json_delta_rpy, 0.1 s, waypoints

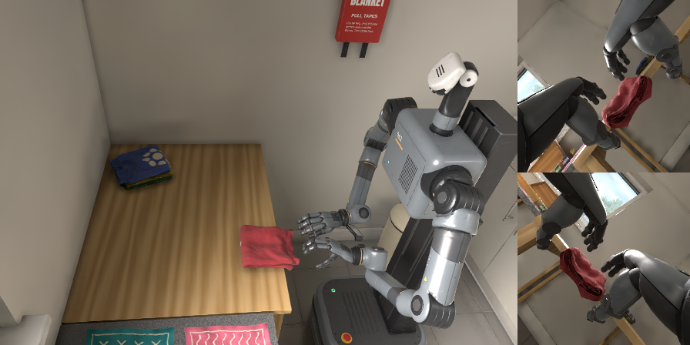R 364 -55 11, 80 0 -60, 56 33 76, 79, tips 17 -1 123, 28 94 125, 6 95 125, -17 94 121. L 368 58 15, 80 1 -59, -56 32 -76, 79, tips 17 1 124, 28 -94 125, 6 -95 125, -17 -95 121. Base. Camera 742 921 1156, -13 -75 -65, -99 11 8

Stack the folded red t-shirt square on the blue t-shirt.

{"right": {"position": {"x": 2.5, "y": 0.0, "z": -4.4}, "rotation": {"roll": 0.0, "pitch": -3.4, "yaw": 0.0}, "thumb": {"thumb_x": 0.1, "thumb_y": 0.1, "thumb_z": 0.0}, "index": {"index_x": 0.5, "index_y": 0.1, "index_z": 0.0}, "middle": {"middle_x": 0.0, "middle_y": 0.2, "middle_z": 0.0}, "ring": {"ring_x": 0.5, "ring_y": -0.1, "ring_z": -0.1}}, "left": {"position": {"x": 2.2, "y": 0.0, "z": -4.4}, "rotation": {"roll": -0.1, "pitch": -3.4, "yaw": 0.0}, "thumb": {"thumb_x": 0.0, "thumb_y": -0.3, "thumb_z": -0.1}, "index": {"index_x": 0.2, "index_y": -0.2, "index_z": -0.1}, "middle": {"middle_x": 0.0, "middle_y": -0.2, "middle_z": 0.0}, "ring": {"ring_x": 0.3, "ring_y": 0.3, "ring_z": -0.1}}, "base": {"forward": -0.5, "left": 0.0, "turn_left": 0.0}}
